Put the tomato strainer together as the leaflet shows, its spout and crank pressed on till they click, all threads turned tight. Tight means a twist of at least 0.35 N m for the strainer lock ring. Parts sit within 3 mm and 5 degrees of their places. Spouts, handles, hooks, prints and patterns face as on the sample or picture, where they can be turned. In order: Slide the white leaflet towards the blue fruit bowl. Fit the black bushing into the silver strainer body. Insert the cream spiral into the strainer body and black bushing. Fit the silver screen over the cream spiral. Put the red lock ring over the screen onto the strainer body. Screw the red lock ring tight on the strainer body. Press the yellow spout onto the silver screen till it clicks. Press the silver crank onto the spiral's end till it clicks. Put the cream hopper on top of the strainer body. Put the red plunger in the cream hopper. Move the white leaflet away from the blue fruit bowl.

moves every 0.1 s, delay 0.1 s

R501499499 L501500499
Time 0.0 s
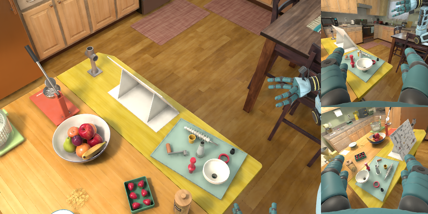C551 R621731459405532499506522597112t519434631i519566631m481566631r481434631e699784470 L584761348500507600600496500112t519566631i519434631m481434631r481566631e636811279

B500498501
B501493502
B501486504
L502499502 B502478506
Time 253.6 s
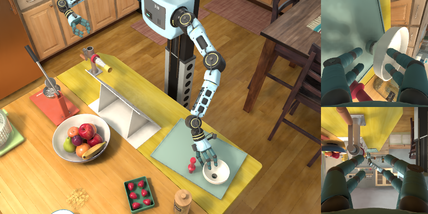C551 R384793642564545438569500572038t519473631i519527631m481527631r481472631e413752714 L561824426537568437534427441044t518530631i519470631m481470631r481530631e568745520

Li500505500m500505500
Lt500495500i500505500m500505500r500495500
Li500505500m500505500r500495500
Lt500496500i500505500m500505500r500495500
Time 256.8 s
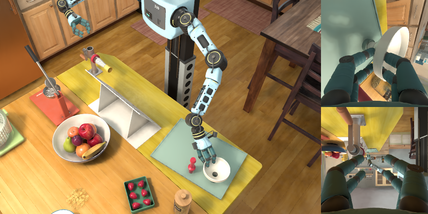C551 R384793642565545438569500572038t519473631i519527631m481527631r481472631e413752714 L561820426537568437534427441000t518507629i519495630m481495630r481507630e569743521

L497459510
L495455516500502500500
L488452524500505500500
L481451531500508500500
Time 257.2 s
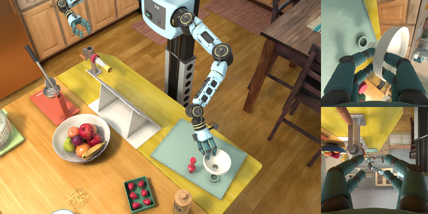C551 R384793642565545438569500572038t519473631i519527631m481527631r481472631e413752714 L560804429535569436533427440000t518507629i519495630m481495630r481507630e577737524

L473452538500513500500
L467453542500516500500
L463454542500519500500e524487525
L460454540500521500500
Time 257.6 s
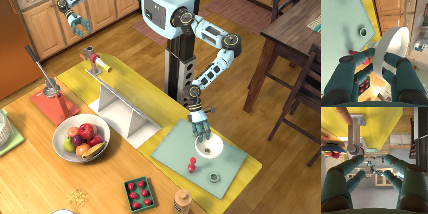C551 R384793642565545438569500572038t519473631i519527631m481527631r481472631e413752714 L550787442525569432523427435000t518507629i519495630m481495630r481507630e587729532

L458453536500522500500
L456452532500523500500t501473481
L455451529500523500500
L453452527500523500500
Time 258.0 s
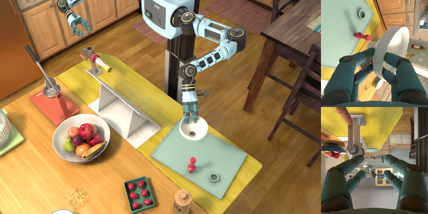C551 R384793642565545438569500572038t519473631i519527631m481527631r481472631e413752714 L535771455506569427505427432000t518507629i519495630m481495630r481507630e593726539

L450456526500523500500
L446462525500523500500
L442470524500522500500
L437477525500522501500
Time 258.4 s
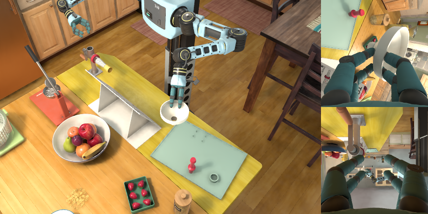C551 R384793642565545438569500572038t519473631i519527631m481527631r481472631e413752714 L519757463489569428488427432000t518507629i519495630m481495630r481507630e593726539

L436483527500521501500
L436486531500520501500
L437487534500519501500
L439487537500518501500
